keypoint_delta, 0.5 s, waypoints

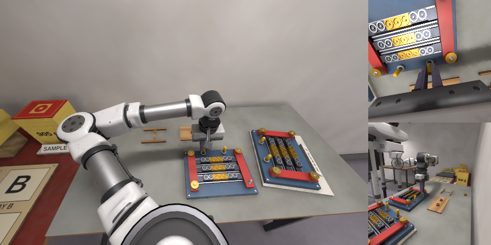R 83 479 330, 0 100 0, -100 0 -8, 11. Base. Camera 551, 0 71 70, 100 0 0

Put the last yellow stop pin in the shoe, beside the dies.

R500519500496501499505501500 B500500500
